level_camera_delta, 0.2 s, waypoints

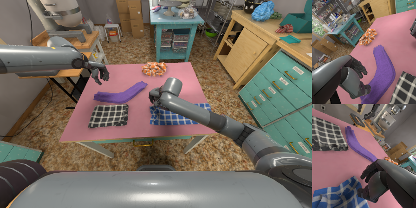R -1 516 376, 4 100 -3, -62 5 78, 26, tips 17 25 123, 25 68 125, 6 68 124, -15 69 121. L -306 407 457, -6 99 -14, -36 -15 -92, 29, tips 17 -24 123, 26 -70 125, 6 -70 125, -15 -70 121. Base. Head 0 54. Camera 696, 0 81 58, 100 0 0

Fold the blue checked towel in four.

R500503506500516500503t500499500i500501500m500501500r500501500 L500500500500500500501t500500500i500500500m500501500r500500500 B500500500 E500499
